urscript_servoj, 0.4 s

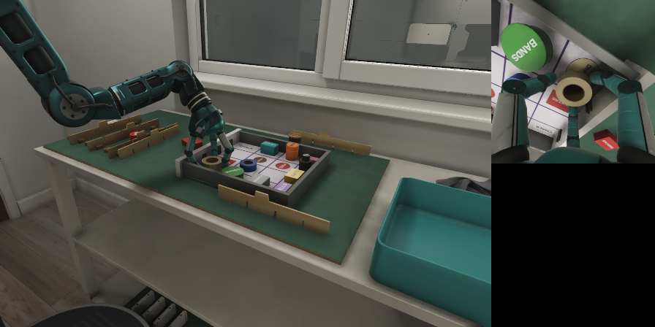R joints 18 14 89 -42 -85 -110, 451 -209 37, 5 -9 -99, 1 100 -9, 62, tips 0 -39 152, 34 20 152, -34 20 152. Torso joints 685. Base. Camera -162 -692 407, 77 47 -43, 53 -85 1
servoj([0.3166, 0.2429, 1.5537, -0.7270, -1.4848, -1.9142])
rq_move(148)
set_thumb([0.000, -0.039, 0.152])
set_index([0.034, 0.020, 0.152])
set_middle([-0.034, 0.020, 0.152])
set_torso([0.685])
set_base([0.000, 0.000, 0.0000])

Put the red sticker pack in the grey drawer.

servoj([0.3168, 0.2463, 1.5890, -0.7251, -1.5135, -1.9400])
rq_move(147)
set_base([0.000, 0.000, -0.0002])
